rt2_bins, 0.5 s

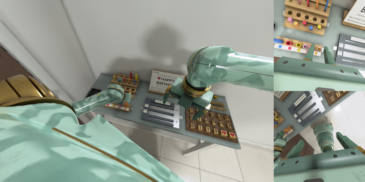R 348 25 1130, 0 0 -100, 0 -100 0, 110. L 357 327 930, 47 18 -87, 36 -93 0, 31. Base. Camera 93 45 1488, 50 36 -79, 59 -81 0

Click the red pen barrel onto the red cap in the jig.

0 128 128 128 128 128 128 0 173 154 150 128 128 128 184 128 128 128
